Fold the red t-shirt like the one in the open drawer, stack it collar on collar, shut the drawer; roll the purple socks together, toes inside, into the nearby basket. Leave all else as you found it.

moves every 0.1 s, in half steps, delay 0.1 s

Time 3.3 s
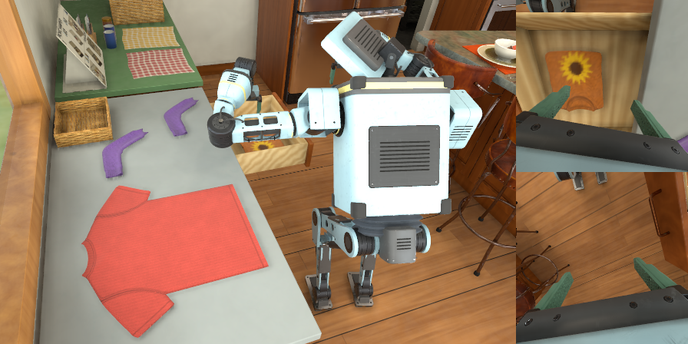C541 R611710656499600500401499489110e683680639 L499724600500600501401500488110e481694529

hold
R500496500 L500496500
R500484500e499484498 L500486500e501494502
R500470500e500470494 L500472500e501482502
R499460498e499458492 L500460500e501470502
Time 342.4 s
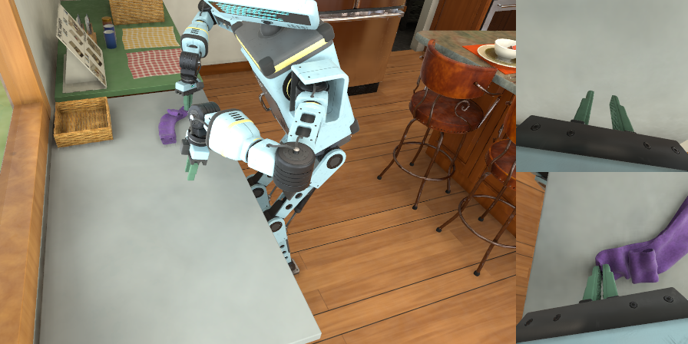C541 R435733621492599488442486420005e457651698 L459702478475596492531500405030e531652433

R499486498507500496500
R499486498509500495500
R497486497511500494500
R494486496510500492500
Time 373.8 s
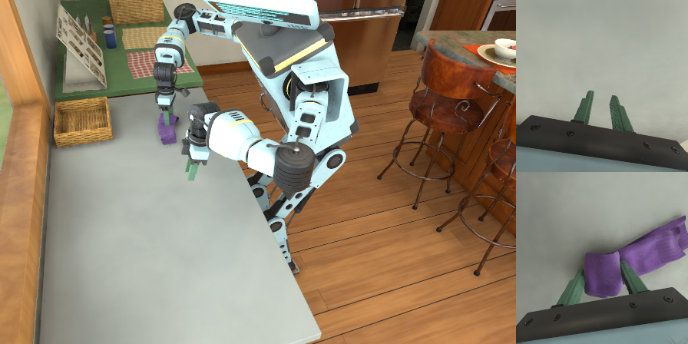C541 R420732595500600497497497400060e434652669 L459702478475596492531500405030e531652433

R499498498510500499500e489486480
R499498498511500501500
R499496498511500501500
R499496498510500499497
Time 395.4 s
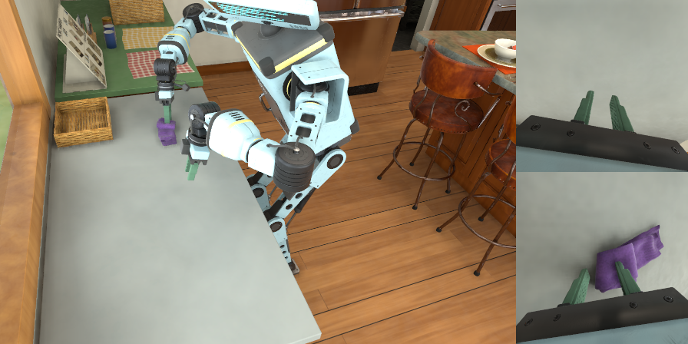C541 R419732593503594465507465407047e442655682 L459702478475596492531500405030e531652433

hold
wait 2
R501506491497500499494
R502506487497500499485
R502504482500498500500
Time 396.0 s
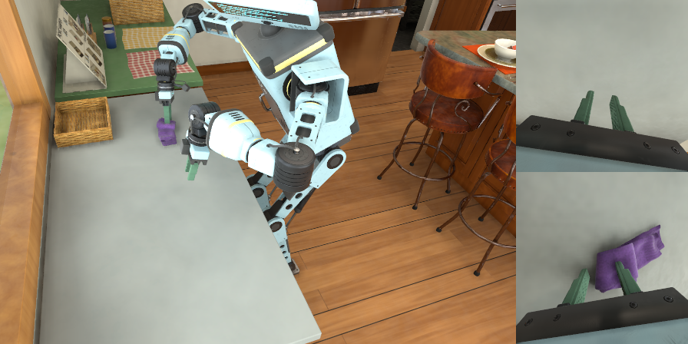C541 R420732592503594465507465407037e441655681 L459702478475596492531500405030e531652433

R500498487504500501495
R499496492509500501500
R499496496513500502497
R499498498515500501500
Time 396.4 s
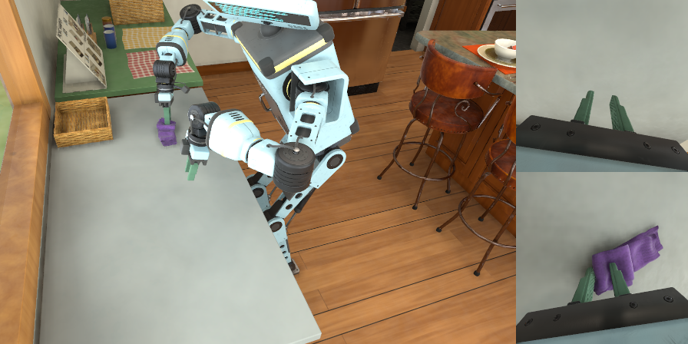C541 R420731590502595470507469405025e438654677 L459702478475596492531500405030e531652433

R501498497515500501497
R499498498513500502500
R499500498513500502500
R500500500515500501500
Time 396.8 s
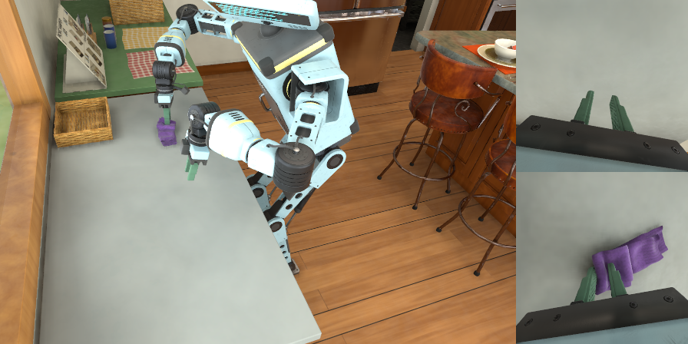C541 R420731589501598480507480402022e436653672 L459702478475596492531500405030e531652433

R499498498515500501497
R499498498515500499496
R499500498515500499500
R499500498515500501500
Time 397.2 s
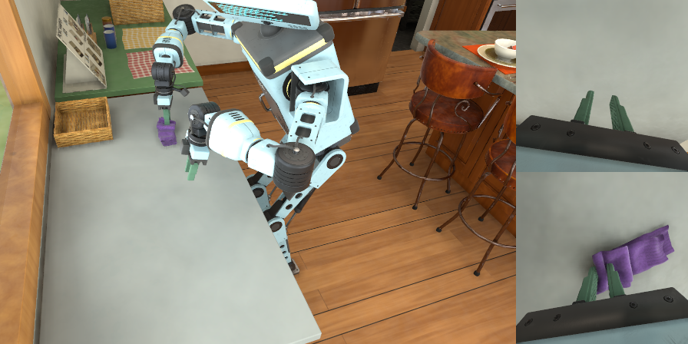C541 R420731589501600491507491401018e433652666 L459702478475596492531500405030e531652433

R500498500515500501500
R500498500513500502500
R499500498513500502497
R501500497515500501500
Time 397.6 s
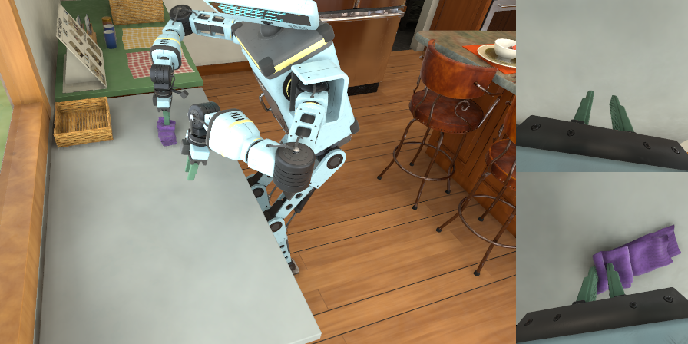C541 R420730589500600502507502400015e430651660 L459702478475596492531500405030e531652433

R501500496515500501497e489488468
R499500496511500501500
R499500498511500501500
R500500500
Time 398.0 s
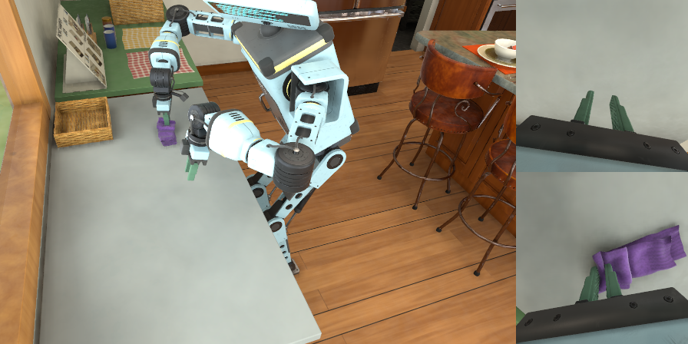C541 R420730588499599512507512401012e428649654 L459702478475597492531500405030e531652433

R500500500504500501500
hold
hold
hold
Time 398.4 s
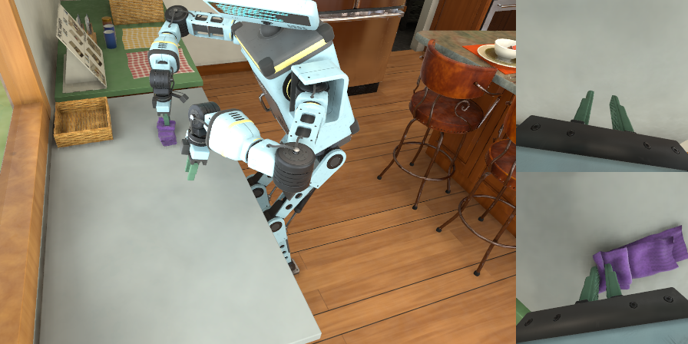C541 R420730588499599515507515401012e428649653 L459702478475596492531500405030e531652433

R500500500500500500497
R500500500500500500509
hold
hold
hold
R500502500500500500497
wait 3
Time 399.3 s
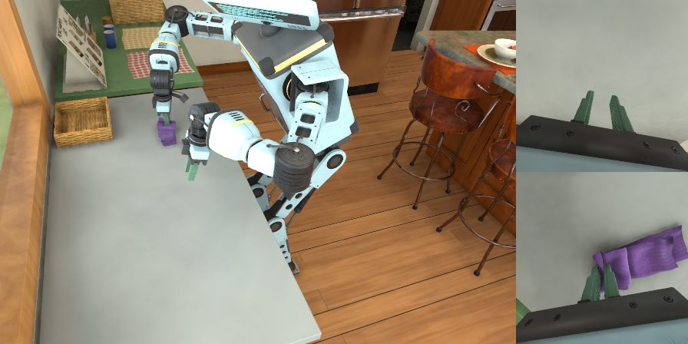C541 R420730588499599515507515401008e428649653 L459702478475596492531500405030e531652433

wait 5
R500500500
R500498500
R500494500498500501500
R499492498496500499500
R499490498494500500500
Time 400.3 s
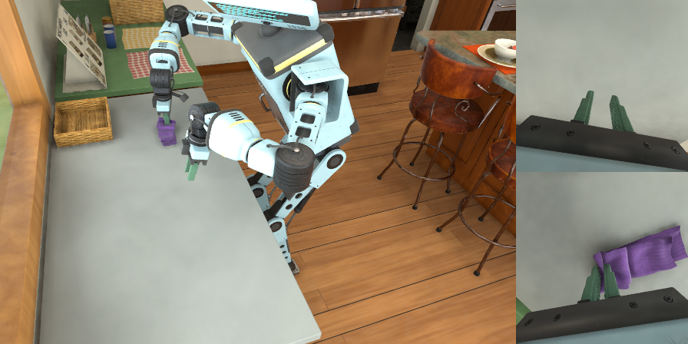C541 R420729588499599513507513401008e428648654 L459702478475596492531500405030e531652433

R497488499494500500500
R497488499496500499500
R501488497497500499500
R501488497497500499497
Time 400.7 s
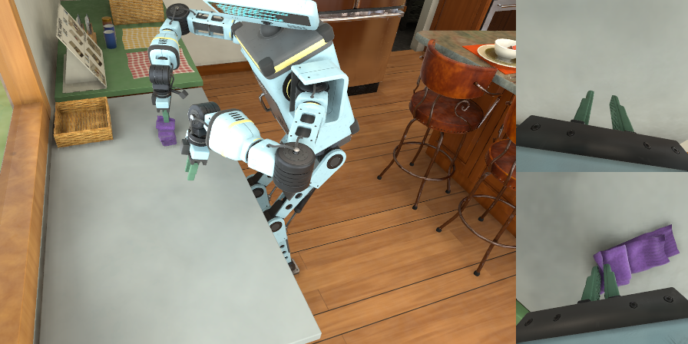C541 R420726588499600509507510401008e429647656 L459702478475596492531500405030e531652433

R501488496500500500500
R500488494504500501500
R499488492
R501488489504500501500
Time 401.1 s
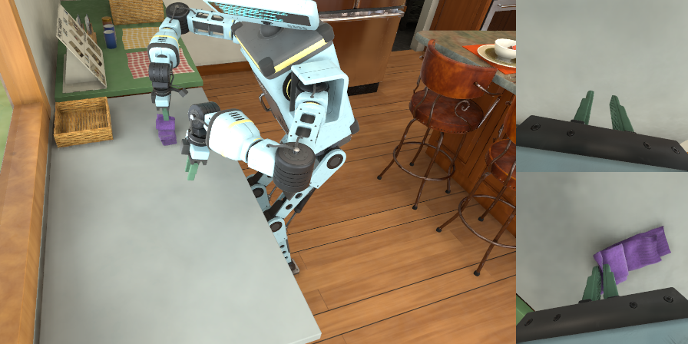C541 R420723586499599511507511401006e429646654 L459702478475596492531500405030e531652433

R501490489506500500500
R501492489508500499500
R501494489509500501500
R501496489509500501500
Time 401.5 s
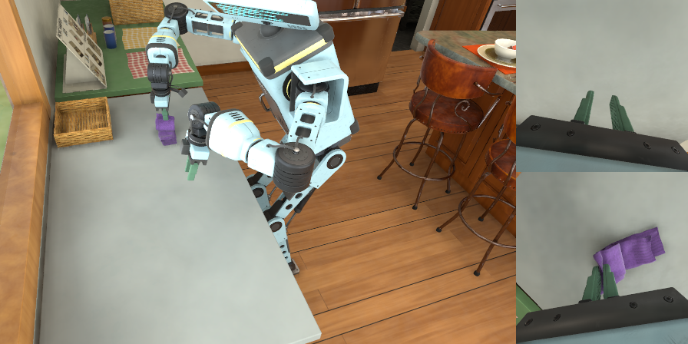C541 R420722584499599516507516402006e427645649 L459702478475596492531500405030e531652433

R501496489509500501500
R502496489509500501500
R502496489509500501500
R501498491508500499500
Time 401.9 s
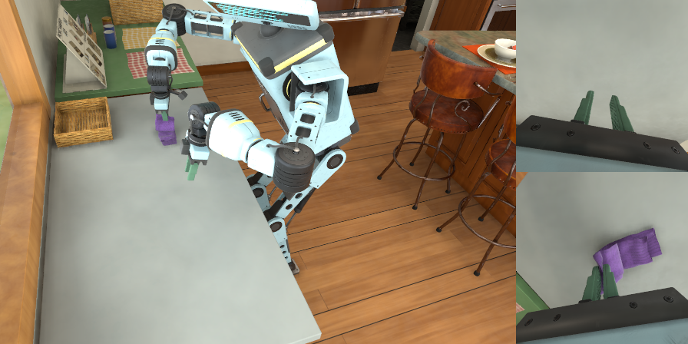C541 R421721581498597523507523403006e427644643 L459702478475596492531500405030e531652433

R500500494506500500500
hold
R499500498
hold
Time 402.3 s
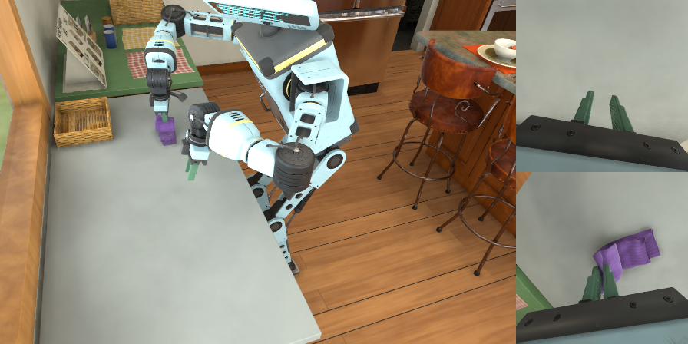C541 R421721580498597526507526404006e426644640 L459702478475596492531500405030e531652433

hold
R502500499504500501500
R501500497506498500500
R501498496508498499500
R501498496511500501500
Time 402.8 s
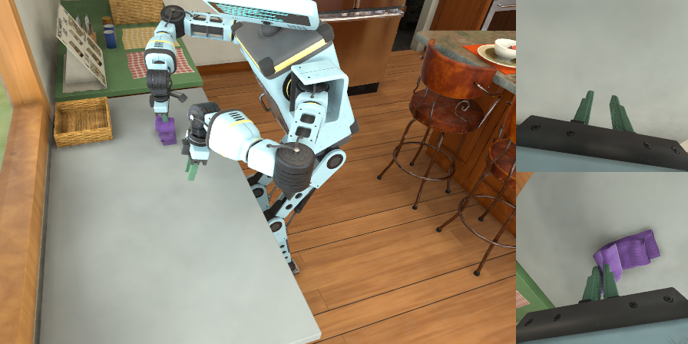C541 R421720580498595530508530405006e426644637 L459702478475596492531500405030e531652433

R500498494513500502500
R502498493515498501500
R502498493517498501500
R502498493520498502500
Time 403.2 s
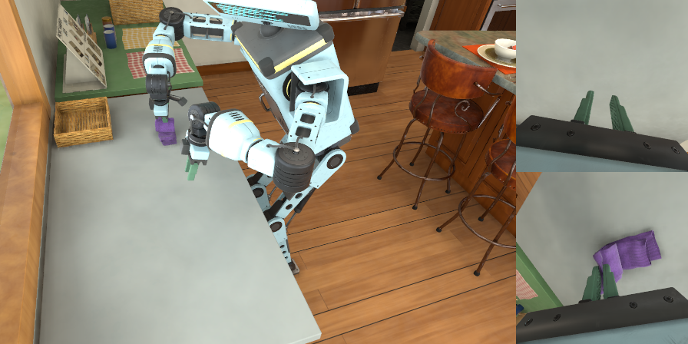C541 R421720578497592540508540409006e426644630 L459702478475596492531500405030e531652433

R502498493518498502500
R501498491518496502500e505496454
R501500491518496502500
R503500490518498502500
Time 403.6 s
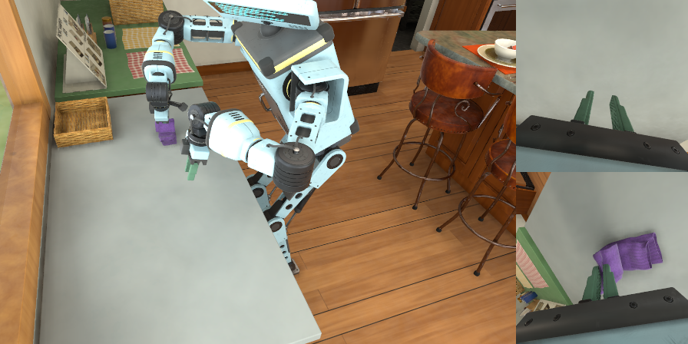C541 R421720576494585552510553415006e427644620 L459702478475596492531500405030e531652433

R503500490520498502500
R501500489520498502500
R501500491518498502500e513494451
R501500491518498502500e516488448
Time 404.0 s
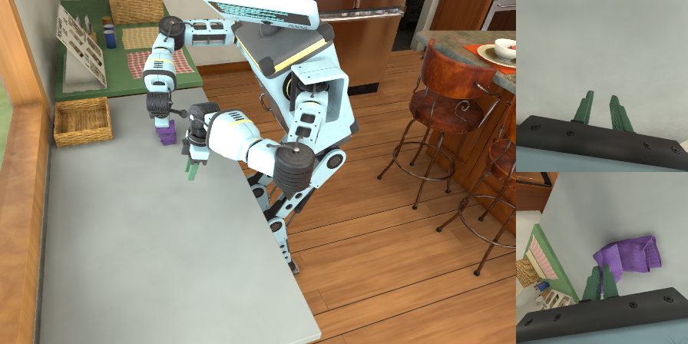C541 R422720574492577564510564424006e429645609 L459702478475597492531500405030e531652433

R501500489518498502500e516498454
R502502489518496502500
R502502489518496502500
R501504489516498503500
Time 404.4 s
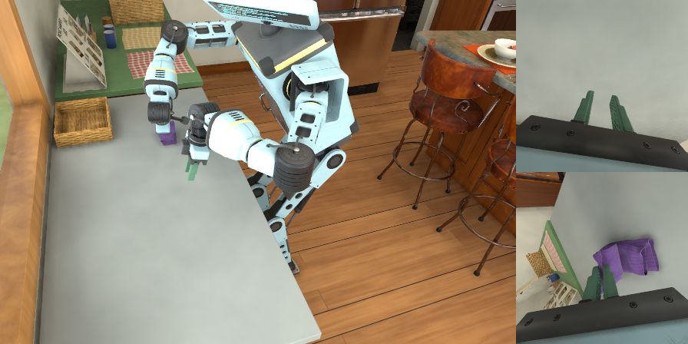C541 R422720572489567573510574434006e433646600 L459702478475596492531500405030e531652433

R501506489516498503500
R502506489513498502500
R502506489511498502500
R503504490510498503500
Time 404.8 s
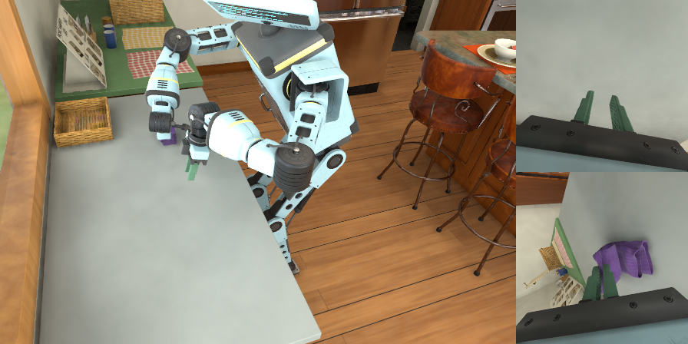C541 R423722570487559580509581442006e436650593 L459702478475596492531500405030e531652433

R502504493509498501500
R501504496
hold
hold
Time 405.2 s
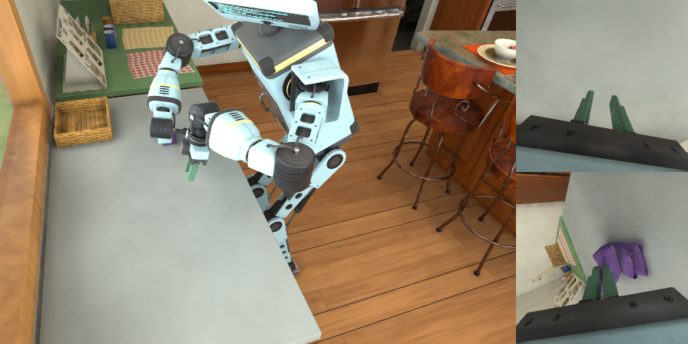C541 R423722568486556582509583445006e438652590 L459702478475596492531500405030e531652433

hold
hold
hold
hold
hold
hold
R500500500502500499500
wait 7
R499500498500502500500
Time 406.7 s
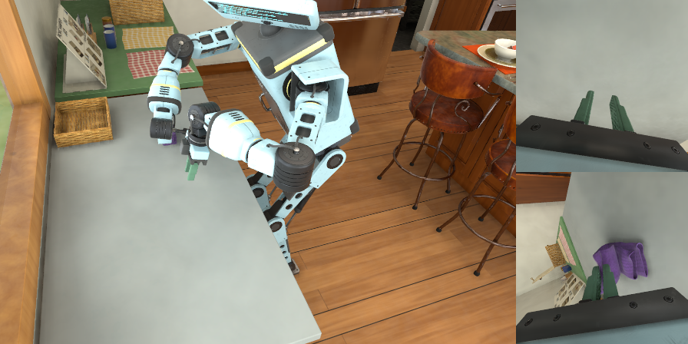C541 R423722568486556582510583445006e438652590 L459702478475596492531500405030e531652433

R501502496
R502504495
R504504492
R503504490501498502500
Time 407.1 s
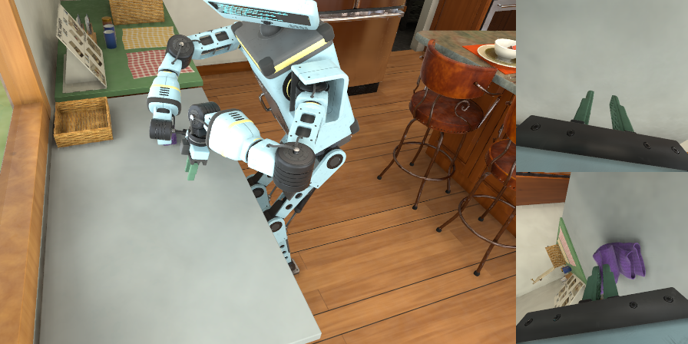C541 R424723567487556582509583445006e439653589 L459702478475596492531500405030e531652433

R503506490
R503506490500498500500
R502506493
R502508493500498500500
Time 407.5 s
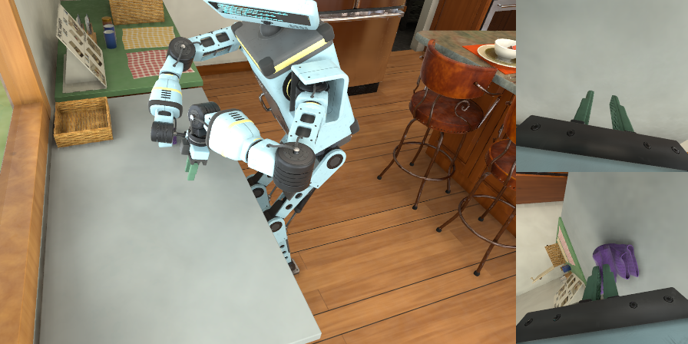C541 R424724565486555582510583445006e440655587 L459702478475596492531500405030e531652433

R503508490
R503508490500498500500
R504508492
R502510495500498500500
